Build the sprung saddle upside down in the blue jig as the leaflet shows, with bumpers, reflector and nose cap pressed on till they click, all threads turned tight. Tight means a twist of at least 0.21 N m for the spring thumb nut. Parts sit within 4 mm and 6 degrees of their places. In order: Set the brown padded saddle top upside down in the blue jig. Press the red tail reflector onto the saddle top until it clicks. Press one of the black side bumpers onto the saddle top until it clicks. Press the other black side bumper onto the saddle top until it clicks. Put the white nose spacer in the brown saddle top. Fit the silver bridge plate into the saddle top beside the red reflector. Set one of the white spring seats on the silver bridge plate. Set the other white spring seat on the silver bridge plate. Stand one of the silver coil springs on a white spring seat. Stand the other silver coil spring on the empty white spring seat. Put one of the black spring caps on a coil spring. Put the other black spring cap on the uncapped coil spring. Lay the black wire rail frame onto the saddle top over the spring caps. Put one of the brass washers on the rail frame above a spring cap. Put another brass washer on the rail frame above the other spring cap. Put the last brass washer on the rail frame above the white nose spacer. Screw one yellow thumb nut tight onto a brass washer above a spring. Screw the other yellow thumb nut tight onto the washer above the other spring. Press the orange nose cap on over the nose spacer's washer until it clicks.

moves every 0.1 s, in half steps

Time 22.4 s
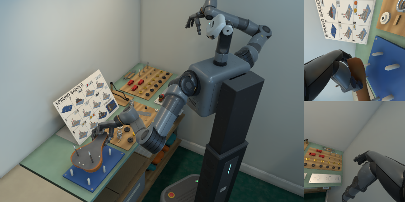C538 R573699695500600500447500585096t517487622i529606623m506607625r482607621e669686651 L438790528462563432587499451054t517490624i527420624m506417625r487458557e505727469

hold
hold
L502518502498504502500
L505538503499508504500
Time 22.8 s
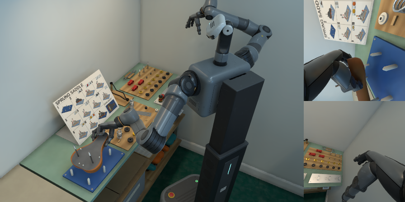C538 R573699695500600500447500585096t517487622i529606623m506607625r482607621e669686651 L438793528461563433586500449054t517490624i527420624m506417625r487458557e506727469

L502544502501508504500
L500544500502504502500
L500542500504500497500
L502540500507500495500e502508502
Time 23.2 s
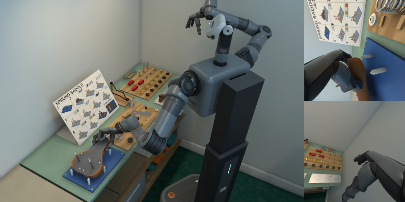C538 R573699695500600500447500585096t517487622i529606623m506607625r482607621e669686651 L438803528460565436585501447054t517489624i527420624m506417625r487458557e507731470

L500532498517500492500e505496493
L499526496524500487500e513490488
L500524498526500484500e516488486
L499524496526500486500e516490488
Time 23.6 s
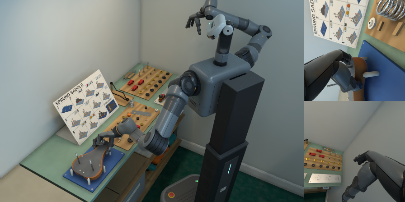C538 R574699695500600500447500585096t517487622i529606623m506607625r482607621e669686651 L438809528467579448585502448054t516490624i527420625m506417624r487458557e509729469

L499524494524500487500e514490488
L499522494522498487500t503471495i499514498m500514497r500499500e513492490
L499514496515498492500t501490500i500505500m500505500
Lt501501500i500499500m500500501r500501500
